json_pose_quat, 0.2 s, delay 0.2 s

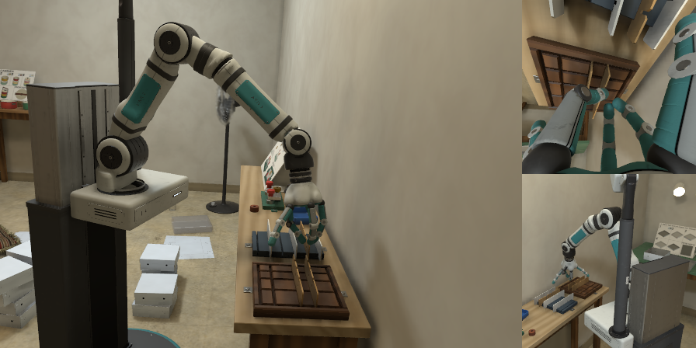R 625 13 111, 26 -18 -95, 92 -26 30, 13, tips 0 -15 146, 112 -36 129, 8 11 146, -9 12 146, -112 -36 129. Base. Camera 798 -960 551, -30 92 -27, 94 33 7
{"arm": {"position": [0.625, 0.013, 0.111], "rotation": [0.149, 0.792, 0.590, 0.051], "gripper": 0.013, "thumb": [0.000, -0.015, 0.146], "index": [0.112, -0.036, 0.129], "middle": [0.008, 0.011, 0.146], "ring": [-0.009, 0.012, 0.146], "little": [-0.112, -0.036, 0.129]}, "base": [0.000, 0.000, 0.000]}

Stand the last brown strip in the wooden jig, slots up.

{"arm": {"position": [0.611, 0.052, 0.109], "rotation": [0.041, 0.939, 0.316, 0.133], "thumb": [0.000, -0.014, 0.146]}}
